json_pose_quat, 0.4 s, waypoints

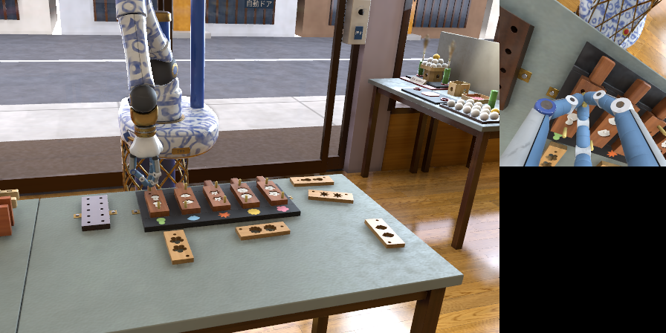R 383 -87 71, -5 3 -100, 0 100 3, 2, tips 0 -7 146, 9 5 146, -8 5 145. Base. Camera 1715 -233 664, -88 30 -37, 30 95 5
{"arm": {"position": [0.383, -0.087, 0.071], "rotation": [0.023, 0.002, -1.000, -0.017], "gripper": 0.002, "thumb": [0.000, -0.007, 0.146], "index": [0.009, 0.005, 0.146], "middle": [-0.008, 0.005, 0.145]}, "base": [0.000, 0.000, 0.000]}

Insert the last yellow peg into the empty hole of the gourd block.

{"arm": {"position": [0.384, -0.087, 0.061], "rotation": [0.014, 0.000, -1.000, 0.013], "thumb": [0.000, 0.006, 0.139], "index": [-0.011, -0.002, 0.134], "middle": [0.011, -0.003, 0.133]}}
